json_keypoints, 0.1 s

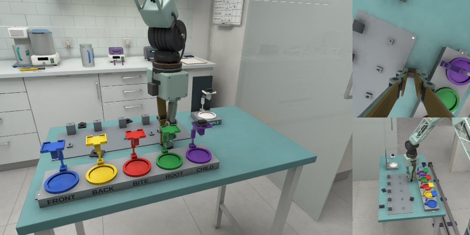R 482 -561 29, 0 1 -100, -97 -26 0, 21. Base. Camera -153 -353 411, 85 -33 -41, -35 -94 2
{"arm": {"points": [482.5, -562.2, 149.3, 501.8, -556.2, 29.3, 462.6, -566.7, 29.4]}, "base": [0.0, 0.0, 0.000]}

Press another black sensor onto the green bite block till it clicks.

{"arm": {"points": [480.8, -560.8, 180.3, 495.7, -554.1, 60.3, 465.0, -566.2, 60.4]}, "base": [0.0, 0.0, 0.001]}
